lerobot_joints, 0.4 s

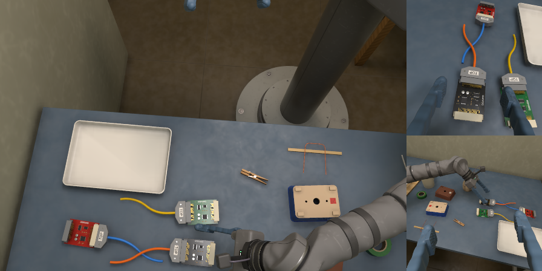R joints 65 52 -33 144 -128 91 -9, 424 -86 395, 52 65 -54, 84 -49 22, 124. L joints 50 30 -41 67 -126 68 -54, 744 186 65, 47 -53 -71, -75 -66 0, 88. Camera 746 211 975, -20 -23 -95, -74 67 -1
{"right_j1.pos": 64.6, "right_j2.pos": 52.1, "right_j3.pos": -32.8, "right_j4.pos": 143.8, "right_j5.pos": -128.2, "right_j6.pos": 90.7, "right_j7.pos": -9.0, "right_grip.pos": 100, "left_j1.pos": 49.9, "left_j2.pos": 29.8, "left_j3.pos": -40.8, "left_j4.pos": 66.7, "left_j5.pos": -125.9, "left_j6.pos": 68.4, "left_j7.pos": -54.2, "left_grip.pos": 71}

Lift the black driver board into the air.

{"right_j1.pos": 64.6, "right_j2.pos": 52.2, "right_j3.pos": -32.8, "right_j4.pos": 143.8, "right_j5.pos": -128.1, "right_j6.pos": 90.7, "right_j7.pos": -9.1, "right_grip.pos": 100, "left_j1.pos": 49.7, "left_j2.pos": 25.0, "left_j3.pos": -41.0, "left_j4.pos": 57.8, "left_j5.pos": -124.6, "left_j6.pos": 63.7, "left_j7.pos": -58.1, "left_grip.pos": 60}
